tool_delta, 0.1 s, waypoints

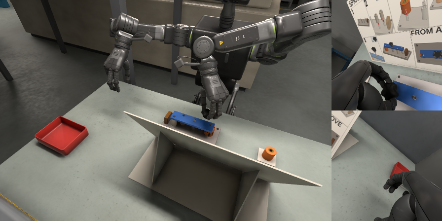R -175 432 628, 0 100 0, -44 0 -90, 62, tips 15 8 124, 24 85 126, 6 85 125, -10 40 66, -21 39 60. L 156 459 489, 0 100 0, -38 0 93, 29, tips 16 -25 124, 24 -70 125, 6 -68 125, -10 -43 56, -22 -42 51. Base. Camera 1426, 1 68 73, 100 -1 0

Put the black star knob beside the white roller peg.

R500500501500500501501t500500500i500500500m500500500l500500500 L483490503500500511485t502472490i498515496m500512496r500500500l501502501 B500500500
